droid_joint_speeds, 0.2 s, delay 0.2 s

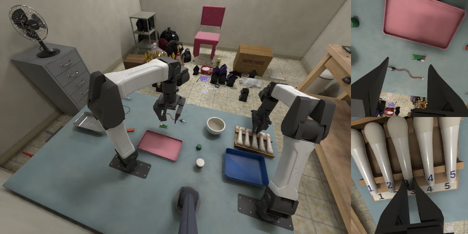R joints 3 43 69 79 89 5, 416 -276 32, -20 1 -98, 4 100 0, 14. L joints 26 4 94 84 90 27, 269 175 154, -2 0 -100, -2 100 1, 75. Camera -87 23 640, 61 19 -77, 30 -95 0

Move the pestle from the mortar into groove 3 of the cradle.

[0.01, -0.01, 0.02, 0.00, -0.07, 0.01, 0.61, 0.00, 0.00, 0.00, 0.00, 0.00, 0.00, 0.00]
